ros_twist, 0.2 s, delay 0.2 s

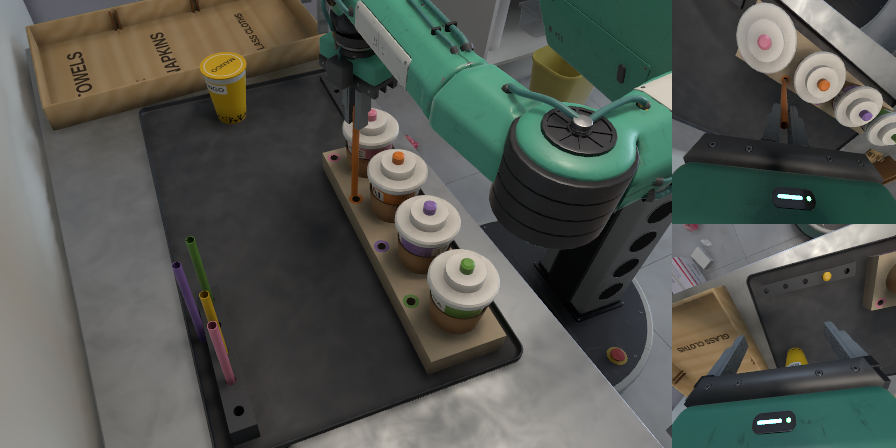R 447 -395 955, 0 0 -100, 6 100 0, 109. L 500 -52 971, 0 1 -100, -38 93 1, 10. Camera 764 569 1516, -22 -61 -76, -94 35 -1

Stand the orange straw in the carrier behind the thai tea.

right_twist: {linear: {x: 0.000, y: 0.000, z: 0.000}, angular: {x: 0.00, y: 0.00, z: 0.00}}
right_gripper: {position: 0.109}
left_twist: {linear: {x: -0.001, y: 0.002, z: -0.039}, angular: {x: 0.00, y: 0.00, z: 0.00}}
left_gripper: {position: 0.010}
